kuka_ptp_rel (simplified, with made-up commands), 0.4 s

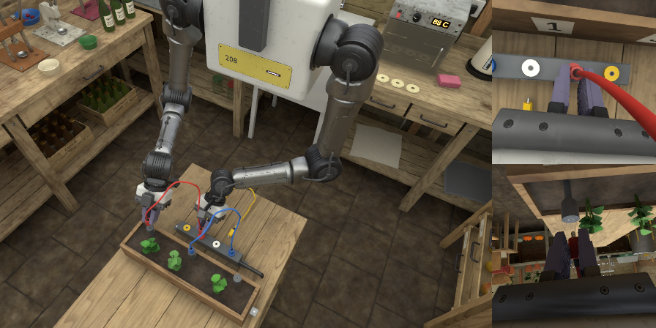R joints -5 14 -23 109 -2 -65 21, 436 -161 167, 59 7 -80, -12 99 0, 14. L joints 1 6 -55 91 -26 -63 57, 354 -24 86, 60 -7 -79, -12 -99 0, 14. Torso joints 593. Base. Camera 753 290 1085, -56 -25 -79, -45 89 4

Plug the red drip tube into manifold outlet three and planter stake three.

R: PTP_REL {A1 0.37, A2 -0.14, A3 -0.05, A4 -2.31, A5 0.80, A6 0.12, A7 -0.29}
R: GRIP(0.4)
L: PTP_REL {A1 0.19, A2 -0.71, A3 0.24, A4 -2.84, A5 0.53, A6 1.55, A7 0.38}
L: GRIP(0.3)
